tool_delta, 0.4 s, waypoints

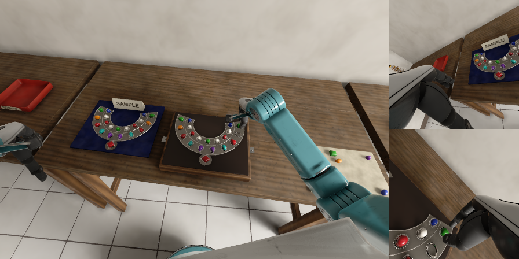R 170 530 435, 1 100 2, 6 -2 100, 8, tips 15 30 124, 15 63 126, 7 43 72. L -371 394 218, -1 100 1, 53 2 -85, 96, tips 15 12 123, 21 -106 124, 4 -106 125. Base. Head -12 53. Camera 593, 0 80 60, 100 0 0

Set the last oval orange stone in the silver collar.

R439485460500500501501t500499500i500502500m500500502 L500500499500501501500 B499500500
